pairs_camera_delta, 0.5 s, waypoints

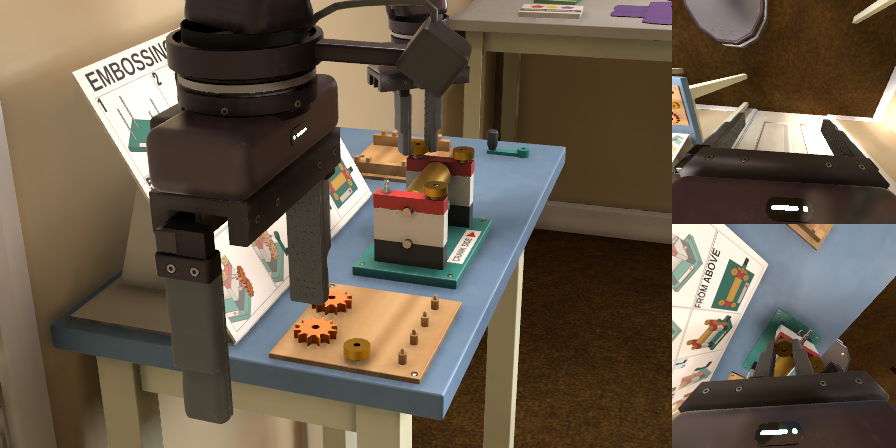R 99 -98 1182, 3 92 39, 95 -14 27, 23. L -36 54 495, 3 92 39, -35 37 -86, 110. Base. Camera 484, -2 -92 -39

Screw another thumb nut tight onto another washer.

R: position x=+0 y=+0 z=+0 rotation rx=+1.6 ry=+57.5 rz=+24.2 grip=-8 | L: position x=+0 y=+0 z=+0 rotation rx=+0.0 ry=+0.0 rz=+0.1 | base forward=+0 left=+0 turn_left=+0.0
